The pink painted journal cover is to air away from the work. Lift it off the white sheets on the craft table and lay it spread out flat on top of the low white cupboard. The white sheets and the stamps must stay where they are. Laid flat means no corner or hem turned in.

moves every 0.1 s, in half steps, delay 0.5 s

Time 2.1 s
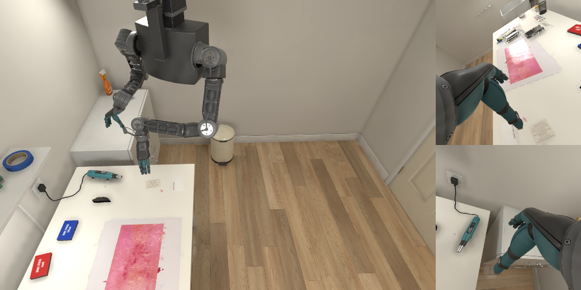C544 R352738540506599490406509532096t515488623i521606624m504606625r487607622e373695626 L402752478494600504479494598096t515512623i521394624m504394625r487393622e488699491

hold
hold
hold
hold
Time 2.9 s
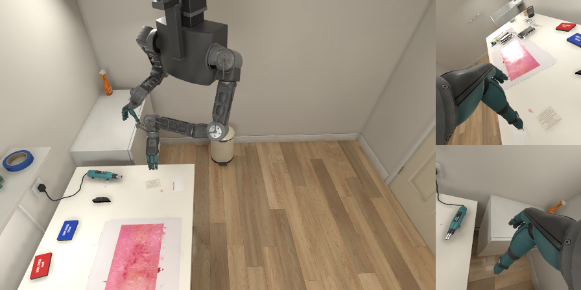C544 R369738553504599490411508544096t515488623i521606624m504606625r487607622e406695636 L410752485494600505491494599096t515512623i521394624m504394625r487393622e500699486

R496480432498480508500t500512501i500486501m500488500r500488500 L498474447493508502500t500488501i500514501m500512500r500512500
R495476421497476510500t500512500i500488500m500488500r500488500 L498468441491510501500t500488500i500511500m500512500r500512500
R495474408495472511500t500512500i500489500m500488500r500488500e458528439 L496464432491512501500t500488500i500511500m500512500r500512500
R495472402495468511500t500512500i500489500m500488500r500488500e456526434 L496462425491514501500t500488500i500511500m500512500r500512500
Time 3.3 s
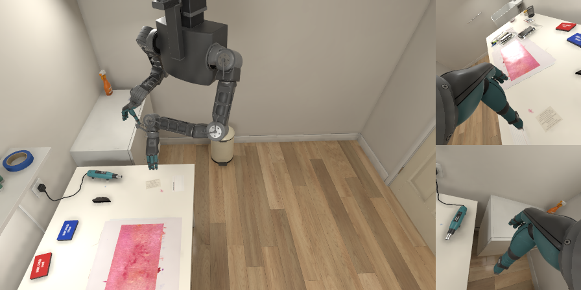C544 R369738552504599490410508544096t515488623i521605624m504606625r487607622e406695636 L410752485494600505491494599096t515512623i521395624m504394625r487393622e500699486

R494470398496468511500t500512500i500489500m500488500r500488500e457524428 L497462424489514503500t500488500i500511500m500512500r500512500
R496470398496468511500t500511500i500488500m500488500r500488500e462518427 L497460424489514503500t500499500i500500499m500501500r500506500
R495472400495468511500t500510500i500488500m500488500r500488500e465514430 L498460424489514503500t500491499i500504499m500502499r500505500
R493472401495468511500t500509500i500488500m500488500r500488500e467510431 L498462424491512503500t500498500i500505500m500505500r500504500
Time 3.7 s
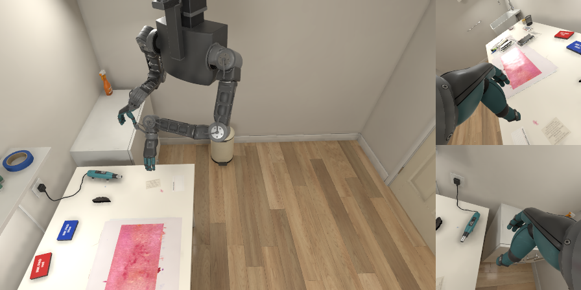C544 R368733538500599488404503529071t515503624i521589626m504591625r488591622e401700628 L410746474493600500497500600071t515497624i521411626m504409625r488409622e502696482

R494470400495468511500t500509500i500494500m500495500r500495500e467506431 L498462424491512503500t500496500i500505500m500505500
R495470400495468511500t500505500i500495500m500495500r500495500e469502432 L497460424489514503500t500498500i500503500m500504500
R495472400495470511500t500504500m500497500e471498432 L497462424489514503500t500490499i500504500
R493472401495470511500t500502499i500497499m500498499e470494434 L498462424489512501500t501479496i500511499m500505499
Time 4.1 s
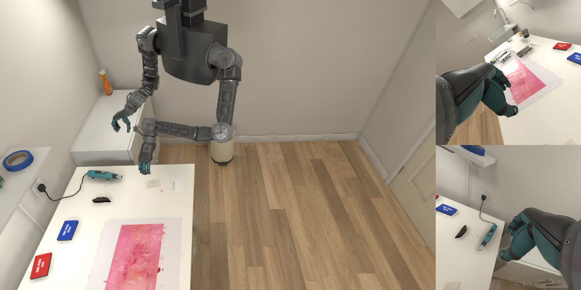C544 R367727517495599485400495506042t515518624i521575626m504575625r488575622e392704613 L409738458492599494508507599052t515487624i521420625m504420625r488421622e505691473

R494470400495468511500t501509498i500494498m500497499 L497462424489512503500t500497500i500502500m500502500
R494470400495468511500t500502500i500501500m500499500 L496462425489514503500t500507501i500497500m500500501
R495472400495468511500i500502501 L498462424491514503500m500498501e517468474
R493470401494468513500i500503501 L498460424491514503500e514466475
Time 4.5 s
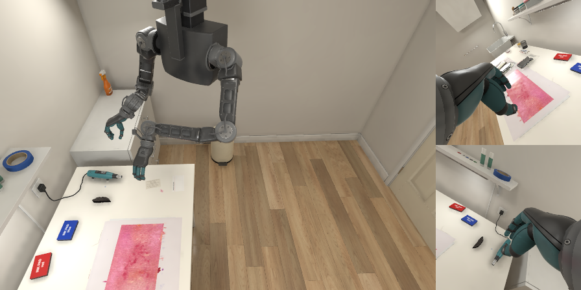C544 R365721496491597480402487484025t515526625i521565626m504567625r488567622e385706598 L409730441489599487517515597042t515482624i521425625m504424625r488425622e509685466

R493470401494468513500 L498462424489514503500e513468479
R493472401495468511500 L496462425489514503500e510472482
R494472400495468511500 L498462424489512501500e508474481
R494470400495468511500 L498462424489512503500e505474483
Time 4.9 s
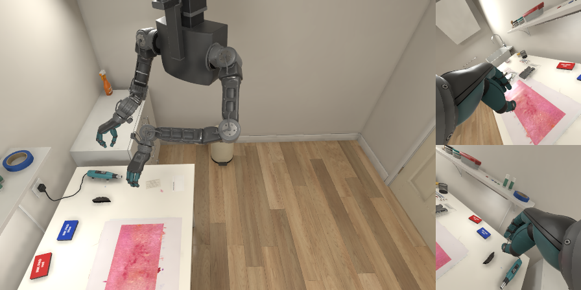C544 R364715474488596474410479463017t515532624i521562625m504564625r488565622e379704584 L408722425486597481526522594034t515476624i521428625m504426625r488425622e512679461

R493470401495468511500 L498462424491514503500
R493472401495468511500 L497462424491514503500
R495472400495468511500 L497460424489514503500
R494472400495468511500 L498462424489512503500
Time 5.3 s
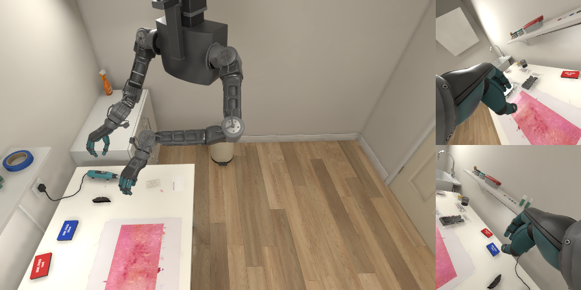C544 R362709453486594468423470444019t515530624i521564625m504564625r488565622e374700571 L407714409482595475535530589039t515481624i521426625m504426626r488425622e515672456

R493472401495468511500 L498462424489512503500
R493472401495468511500 L497462424489514503500
R494472400495468511500 L497460424489514503500
R494472400495468511500 L498462426491512503500e481464486
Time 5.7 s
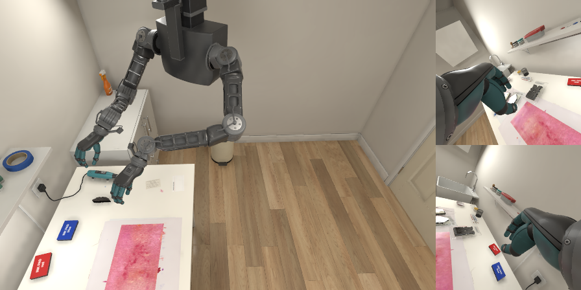C544 R361703432486592462441462429019t515530624i521564625m504564625r488565622e370693557 L406706393478593470542537583039t515481624i521426625m504426626r488425622e515666453

R496476413495472509500 L497468434491512501500
R495480427496476507500 L499472443491510501500
R496486444496482505500 L500480458493508502500
R497488461497488503500 L499484470
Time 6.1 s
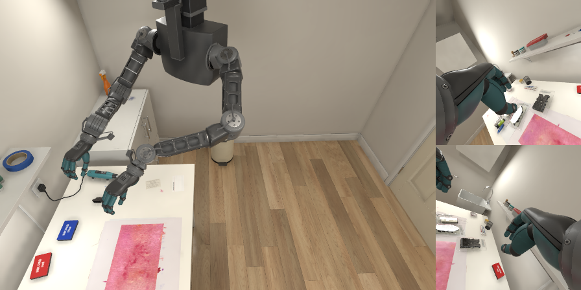C544 R360697411488589457462455419019t515530624i521564625m504564625r488565622e368682543 L406698376473590465549544575040t515481624i521426625m504426626r488425622e514661450

R500496479497494501500 L498492485497502501500
R500500494 L499498496
L503502499500500500500
hold
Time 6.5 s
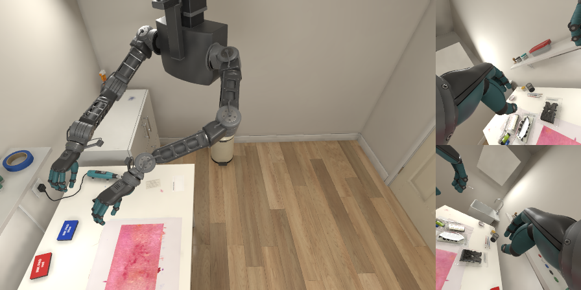C544 R359692393490587452481451415019t515530624i521564625m504564625r488565622e369667529 L405691363469587462555549568040t515481624i521426625m504426626r488425622e509654448

L500498500
hold
R500506500e496502501 L500506500e501504498
R500514500e496510499 L500514500e501512498
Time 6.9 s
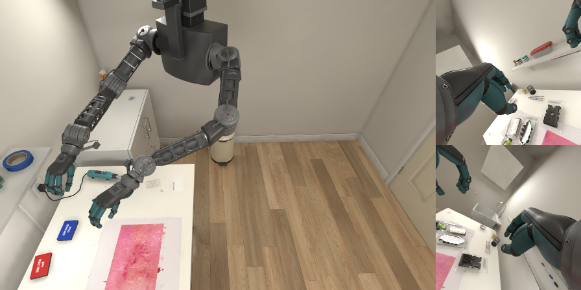C544 R358691389491587451485450415019t515530624i521564625m504564625r488565622e371660524 L405690360468586461555550566040t515481624i521426625m504426626r488425622e507653447

R498526499e498524499 L500524500e500524500
R500536500e500534500 L500534500e500536500
R502544501e500542500 L500546500e500544500
R502550501e502544501 L499552502e499546502
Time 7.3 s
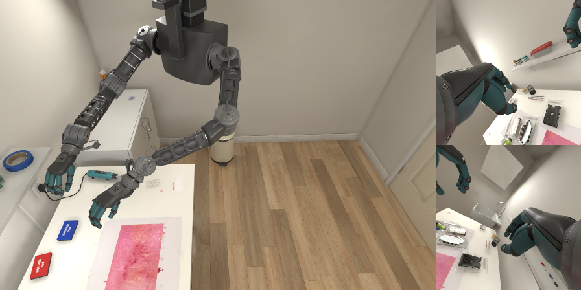C544 R358691389492587451485450415019t515530624i521564625m504564625r488565622e371661524 L405689360468586461555550567040t515481624i521426625m504426626r488425622e507653447

R500550500e503544499 L500550500e499546502
R500548500e503544499 L500548500e500544500
R500544500e500544500 L500544500e500544500
R500544500e500542500 L500542500e500544500
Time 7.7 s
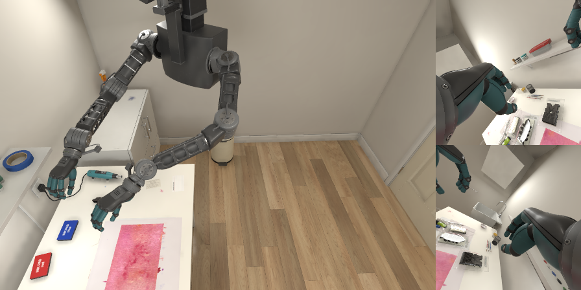C544 R358697389491587451485450415019t515530624i521564625m504564625r488565622e371665524 L405695360468587461555550567040t515481624i521426625m504426626r488425622e507657447

R500540500e500542500 L500540500e500542500
R500540500e500542500 L500542500e500542500
R500540500e500540500 L500540500e500540500
R500540500e500540500 L500540500e500540500
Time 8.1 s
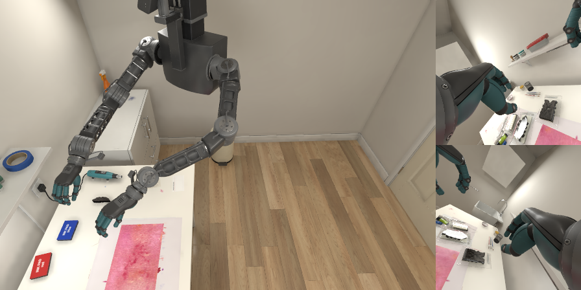C544 R358708389492587451485450415019t515530624i521564625m504564625r488565622e371674524 L405706360468587461555550567040t515481624i521426625m504426626r488425622e507667447

R500538500e500540500 L500538500e500540500
R500538500e500540500 L500538500e500538500
R500538500e500538500 L500538500e500538500
R500540500e500538500 L500540500e500540500
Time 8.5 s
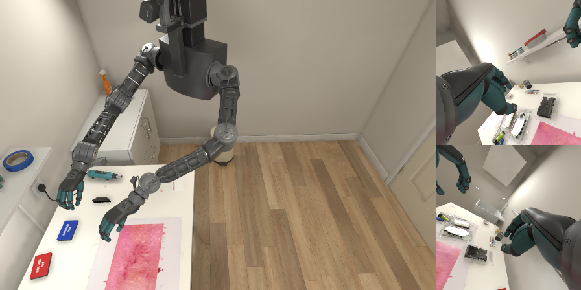C544 R358716389492587451485450415019t515530624i521564625m504564625r488565622e371683524 L405715360468587461555550567040t515481624i521426625m504426626r488425622e507676447

R500540500e500538500 L500540500e500540500
R500538500e500538500 L500536500e500538500
R500538500e500538500 L500536500e500538500
R500534500e500538500 L500536500e501536498
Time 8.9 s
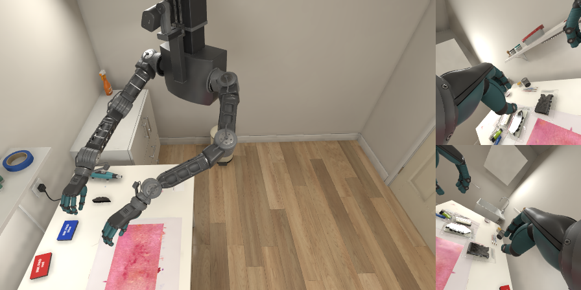C544 R358725389491587451485450415019t515530624i521564625m504564625r488565622e371691524 L405723360468587461555550567040t515481624i521426625m504426626r488425622e507684447

R500538500e500538500 L500540500e500538500
R500540500e500538500 L500538500e500538500
R500538500e500538500 L500538500e500538500
R500536500e500538500 L500536500e500538500
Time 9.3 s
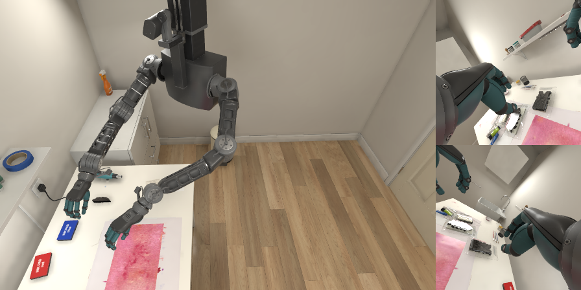C544 R358733389491587451485450415019t515530624i521564625m504564625r488565622e371699524 L405731360468587461555550567040t515481624i521426625m504426626r488425622e507692447

R500536500e498538499 L500536500e501538498
R500530500e496538499 L500530500e503536499
R498520499e496530499 L500520500e503528497
Re498516499 L500508500
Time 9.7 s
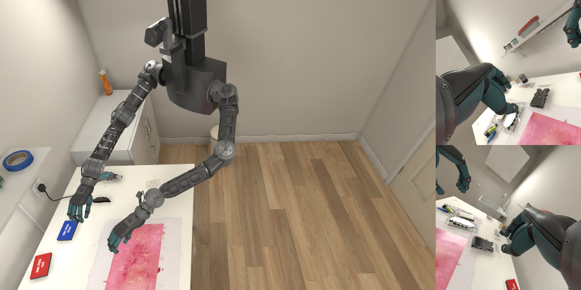C544 R358741389491587451485450415019t515530624i521564625m504564625r488565622e371707524 L405739360468587461555550567040t515481624i521426625m504426626r488425622e507700447

R500502500
hold
hold
L500504500
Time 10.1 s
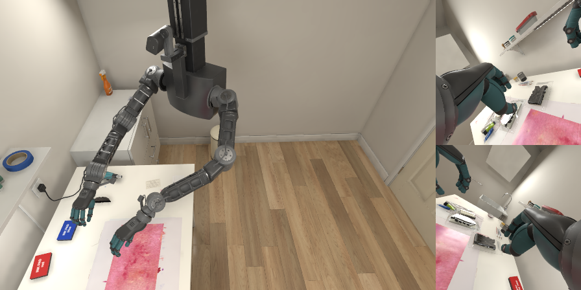C544 R358748389491587451485450415019t515530624i521564625m504564625r488565622e371715524 L405746360468587461555550567040t515481624i521426625m504426626r488425622e507708447

hold
R500506500 L500506500
R500514500e503510499 L500512500e500512500
R500524500e501522498 L500524500e500522500
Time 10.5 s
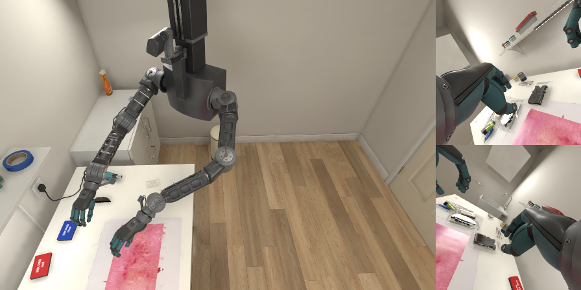C544 R358748389491587451485450415019t515530624i521564625m504564625r488565622e371718524 L405746360468586461555550567040t515481624i521426625m504426626r488425622e508710447

R502532501e500534500 L500534500e500534500
R500540500e500538500 L500540500e500540500
R500550500e503542499 L500550500e499546502
R500550500e503544499 L500550500e499546502
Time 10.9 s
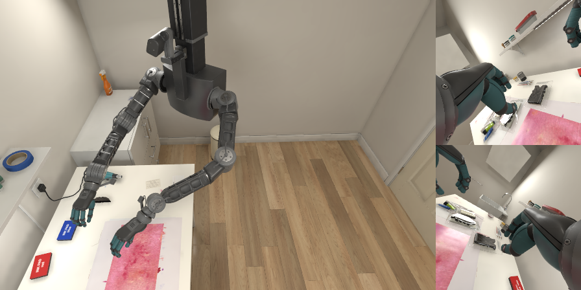C544 R358749389491587451485450415019t515530624i521564625m504564625r488565622e371718524 L405747360468587461555550567040t515481624i521426625m504426626r488425622e507710447

R500544500e502542501 L500544500e500542500
R500540500e500540500 L500540500e500540500
R500538500e500538500 L500538500e500538500
R500538500e500538500 L500536500e500538500
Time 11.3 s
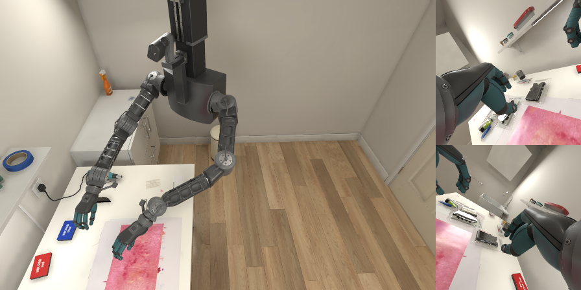C544 R358756389491587451485450415019t515530624i521564625m504564625r488565622e371724524 L405755360468587461555550567040t515481624i521426625m504426626r488425622e507716447

R498540499e500540500 L500540500e500540500
R500540500e500542500 L500540500e500542500
R500538500e500540500 L500540500e500540500
R500538500e500538500 L500538500e500538500
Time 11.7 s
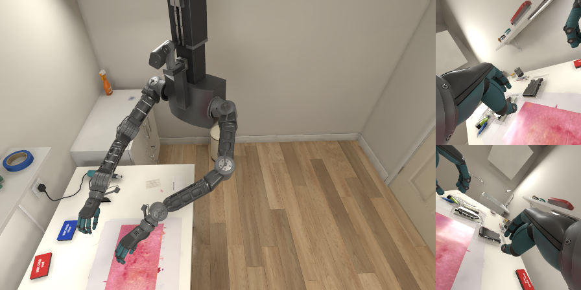C544 R358766389492587451485450415019t515530624i521564625m504564625r488565622e371733524 L405764360468587461555550567040t515481624i521426625m504426626r488425622e507725447

R500538500e500538500 L500538500e500538500
R500538500e500538500 L500538500e500538500
R500540500e500538500 L500538500e500538500
R500538500e498538499 L500538500e500538500
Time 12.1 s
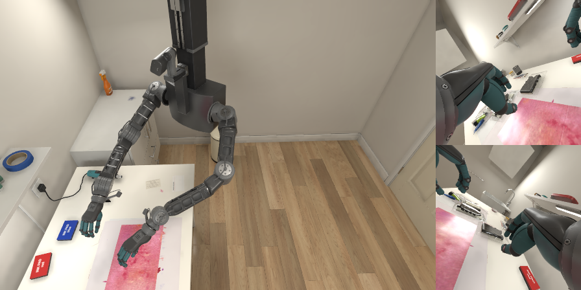C544 R358774389492587451485450415019t515530624i521564625m504564625r488565622e371741524 L405773360468587461555550567040t515481624i521426625m504426626r488425622e507734447

R500540500e500540500 L500538500e500540500
R500538500e500540500 L500538500e500540500
R500540500e500540500 L500540500e500540500
R500540500e500540500 L500542500e500540500
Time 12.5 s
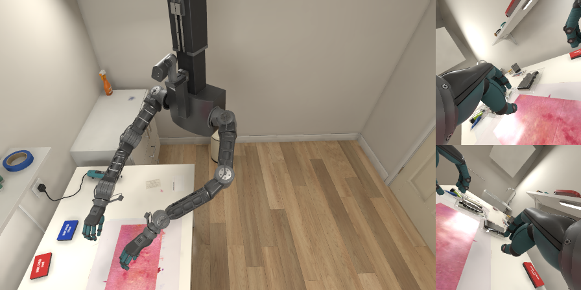C544 R358782389491587451485450415019t515530624i521564625m504564625r488565622e371749524 L405781360468587461555550567040t515481624i521426625m504426626r488425622e507742447

R498540499e500540500 L500540500e500540500
R500540500e500540500 L500540500e500540500
R500538500e500540500 L500538500e500540500
R500540500e500540500 L500538500e500540500
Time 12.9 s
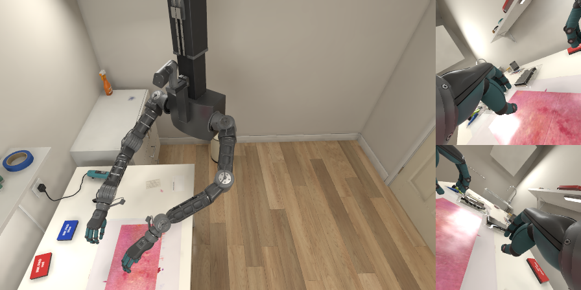C544 R358790389492587451485450415019t515530624i521564625m504564625r488565622e371757524 L405789360468587461555550567040t515481624i521426625m504426626r488425622e507750447

R500536500e498540499 L500534500e501536498
R500526500e496536501 L500526500e503532497
R500514500e496522501 L500514500e503520499
Re500508500 L500506500
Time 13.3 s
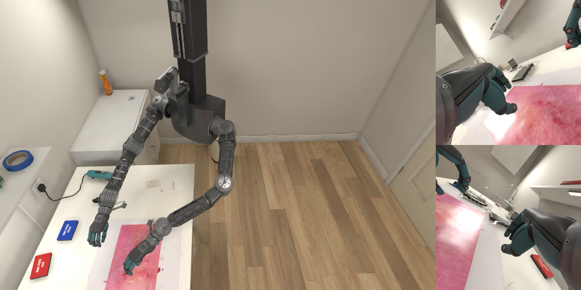C544 R358799389491587451485450415019t515530624i521564625m504564625r488565622e371766524 L405797360468587461555550567040t515481624i521426625m504426626r488425622e507758447

hold
hold
hold
hold
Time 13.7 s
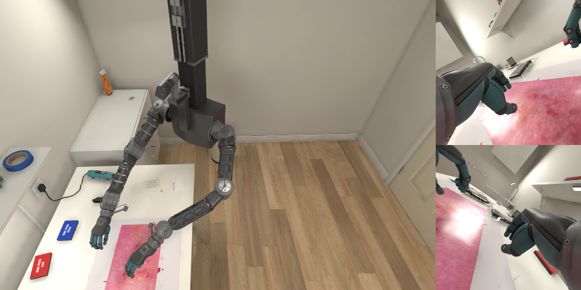C544 R358805389491587451485450415019t515530624i521564625m504564625r488565622e371774524 L405804360468586461555550566040t515481624i521426625m504426626r488425622e507766447

R499516502 L497516501
R497530503500498500500 L496530505
R496538507 L498540508
R496534507 L498536508
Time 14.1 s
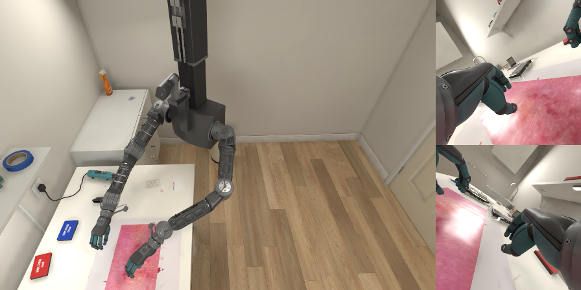C544 R358805389491587451485450415019t515530624i521564625m504564625r488565622e371775524 L405804360468586461555550567040t515481624i521426625m504426626r488425622e508767447

R497528503 L498530506
R499518502 L497520503
R500510500
L500502500
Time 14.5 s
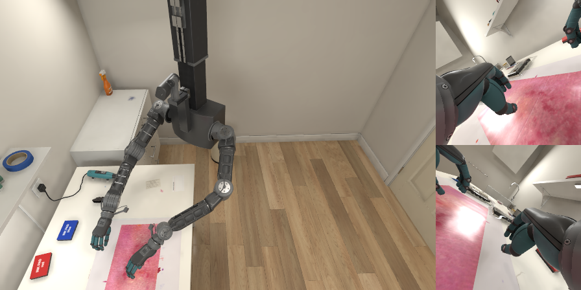C544 R358809390492587451486450415019t515530624i521564625m504564625r488565622e371776524 L405808361468587461555550567040t515481624i521426625m504426626r488425622e507768448

hold
hold
hold
L500502500
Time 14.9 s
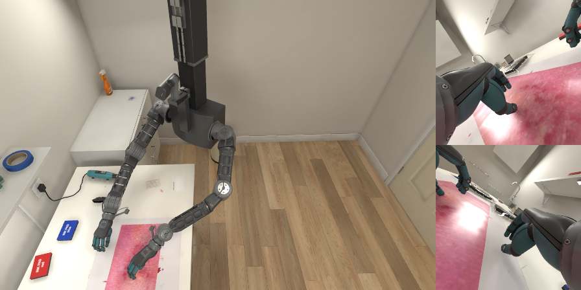C544 R358814391492587451486450415019t515530624i521564625m504564625r488565622e372777525 L404813362468587461555550567040t515481624i521426625m504426626r488425622e506772449

R500502500 L500504500
R500504500 L500504500
R500506500 L500504500
L500504500
R500504500 L500506500
hold
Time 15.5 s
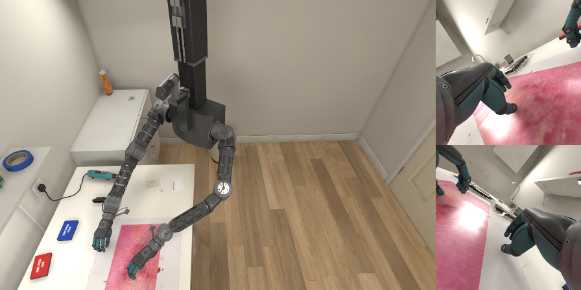C544 R357815390492587451486450415019t515530624i521564625m504564625r488565622e372777525 L404814362468587461555550567040t515481624i521426625m504426626r488425622e506772449

hold
Rt500499500
L510504501
R499504502 L521504500t500502501
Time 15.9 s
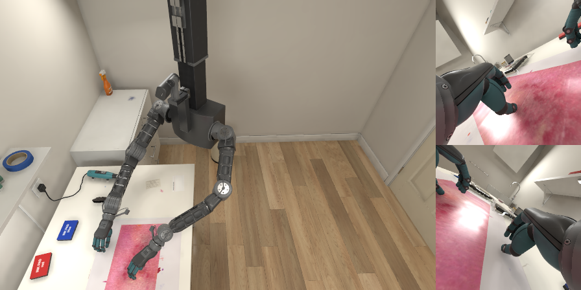C544 R357816390492587451486450415019t515530624i521564625m504564625r488565622e372777525 L404814362468586461555550567039t515480624i521426625m504426626r488425622e506772449

L535504501
L547504502t498503501
L558506501t498504500
Rt499498501 L565506501t497505500
L566506504t497506500
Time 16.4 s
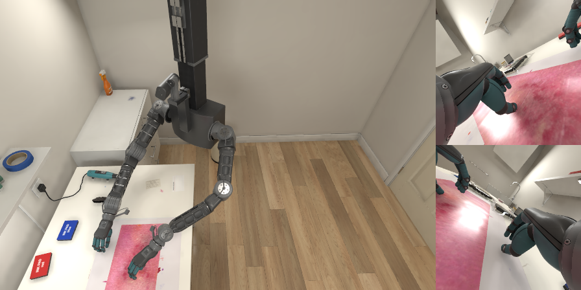C544 R357816390492587451486450415019t515530624i521564625m504564625r488565622e372777524 L405814362468587462555550567038t516479624i521426625m504426626r488425622e506772449

L568504504
Rt499497500 L568506504t497508501
L568506502
L568506502
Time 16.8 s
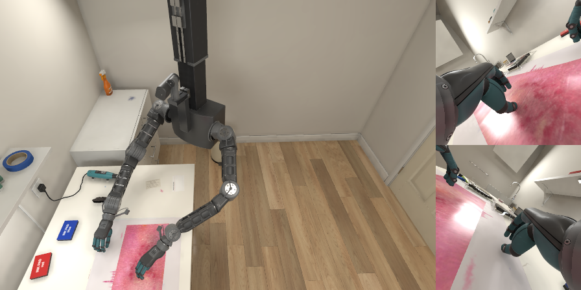C544 R357816391492587451486450415019t516530624i521564625m504564625r488565622e372778525 L415814362468586461555550566036t516477624i521426625m504426626r488425622e515773449

L570508505t497508500
L570508505t497509500
L568508504
Rt498497501 L568508502t497509500
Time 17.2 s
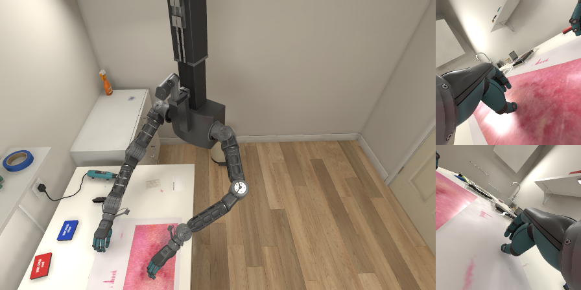C544 R357816390492587451486450415019t515530624i521564625m504564625r488565622e372778525 L428814363468586461555551566037t516478624i521426625m504426626r488425622e528773450

L568508504t497509500
L563506505
L553506504
L541506502t498506501
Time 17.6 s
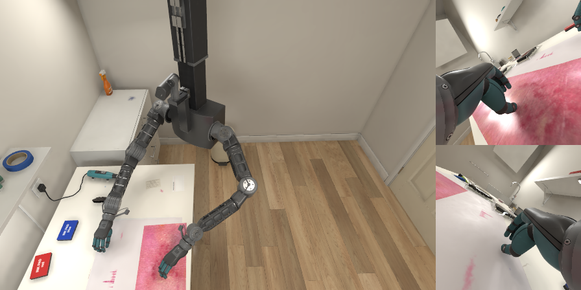C544 R357816390492587451486450415019t515530624i521564625m504564625r488565622e372778525 L442814363468586461555551566038t515479624i521426625m504426626r488425622e539770453

Rt499496501 L530508503
L520508502t498505501
R499504502
hold
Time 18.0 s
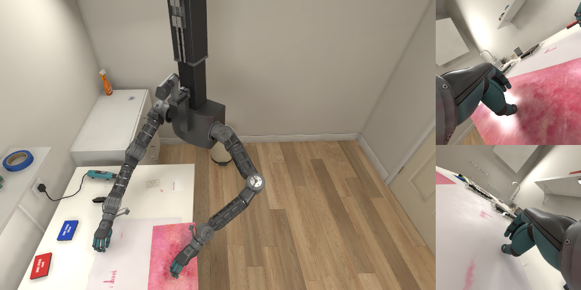C544 R358816390492587450486450415019t515530624i521564625m504564625r488565622e372778525 L454814364468586461555550566041t514482624i521426625m504426626r488425622e549767456

L501506503
L501502503
R499500504 L504486501
R499494504 L510468503t499506500
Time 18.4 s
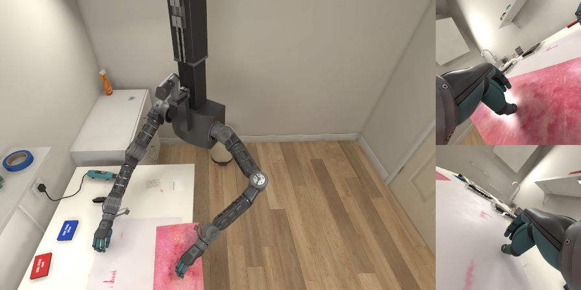C544 R358815390492586450486450415020t515530625i521564625m504564625r488565622e372778525 L459814364468586461555550566040t515481624i521426625m504426626r488425622e553765458

R501486504 L527466508496508507500t500501500
R501480504t500499500 L543480516490516512500t502495500
R501478504t501502499 L560496523486520517500
R501478504 L567504527486522519500t502495500
R501478504 L571508528485524521500
R499478504t500501500 L569506526485524521500
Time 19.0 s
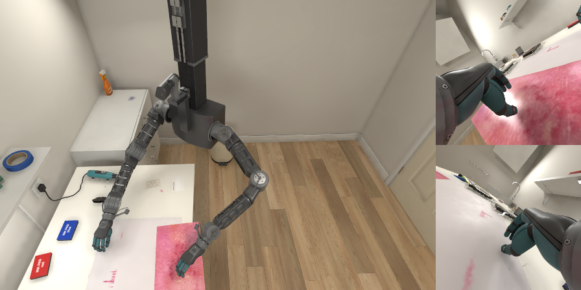C544 R357815391492587451486450415021t514528625i521564625m504564625r488565622e372778525 L460811364468586461555550567045t513486625i521426625m504426626r488425622e555763458

R499478504 L569508526486524519500
R501476504 L568508525484524518500
R501476504 L556514522483524520500
R499478504 L541520515485524521500
